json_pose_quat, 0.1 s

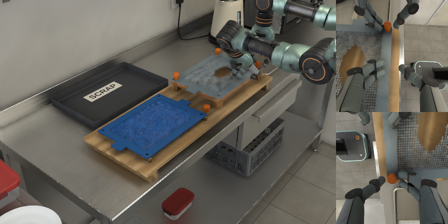R 615 -132 1016, 0 0 -100, 100 1 0, 28, tips 0 -23 145, 12 22 147, -12 23 147. L 599 -14 1012, 0 -56 -83, -100 0 0, 28, tips 0 23 145, 12 -22 146, -12 -21 146. Base. Camera -27 1151 1715, 54 -63 -55, -76 -64 -1
{"right": {"position": [0.615, -0.132, 1.016], "rotation": [0.001, -0.705, -0.710, 0.000], "gripper": 0.028, "thumb": [0.000, -0.023, 0.145], "index": [0.012, 0.022, 0.147], "middle": [-0.012, 0.023, 0.147]}, "left": {"position": [0.599, -0.014, 1.012], "rotation": [0.205, 0.676, -0.677, 0.207], "gripper": 0.028, "thumb": [0.000, 0.023, 0.145], "index": [0.012, -0.022, 0.146], "middle": [-0.012, -0.021, 0.146]}, "base": [0.000, 0.000, 0.000]}

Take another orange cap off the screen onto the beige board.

{"right": {"position": [0.615, -0.132, 1.012], "rotation": [0.000, -0.705, -0.709, 0.000], "middle": [-0.012, 0.022, 0.147]}, "left": {"position": [0.594, -0.018, 0.993], "rotation": [0.214, 0.675, -0.674, 0.211], "gripper": 0.029, "middle": [-0.012, -0.022, 0.147]}}
